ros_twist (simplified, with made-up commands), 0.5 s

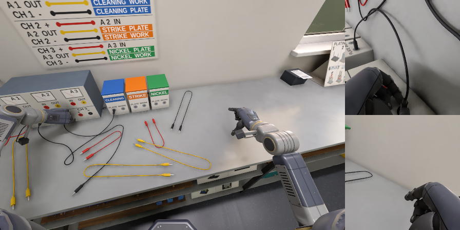R 536 -275 108, 47 15 -87, 88 0 48, 72, tips 15 -12 123, 16 105 124, 6 44 74, -10 40 66, -21 39 60. L 613 568 43, 70 36 -61, -17 92 34, 1, tips 19 -35 107, 19 -56 108, 7 -45 62, -10 -43 56, -22 -42 51. Base. Head 0 46. Camera 114 1 583, 70 0 -72, 0 -100 0

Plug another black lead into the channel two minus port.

right_twist: {linear: {x: -0.001, y: 0.000, z: 0.001}, angular: {x: 0.00, y: 0.00, z: 0.00}}
right_gripper: {position: 0.071}
right_thumb: {thumb_x: 0.000, thumb_y: 0.000, thumb_z: 0.000}
right_index: {index_x: 0.000, index_y: 0.000, index_z: 0.000}
right_middle: {middle_x: 0.000, middle_y: 0.000, middle_z: 0.000}
right_ring: {ring_x: 0.000, ring_y: 0.000, ring_z: 0.000}
right_little: {little_x: 0.000, little_y: 0.000, little_z: 0.000}
left_twist: {linear: {x: -0.005, y: -0.001, z: -0.002}, angular: {x: 0.00, y: 0.00, z: 0.00}}
left_gripper: {position: 0.000}
left_thumb: {thumb_x: -0.003, thumb_y: 0.001, thumb_z: 0.001}
left_index: {index_x: -0.002, index_y: 0.000, index_z: 0.000}
left_middle: {middle_x: 0.000, middle_y: 0.000, middle_z: 0.000}
left_ring: {ring_x: 0.000, ring_y: 0.000, ring_z: 0.000}
left_little: {little_x: 0.000, little_y: 0.000, little_z: 0.000}
cmd_vel: {linear: {x: 0.001, y: 0.000}, angular: {z: -0.002}}
head: {pan: 0.00, tilt: 0.00}
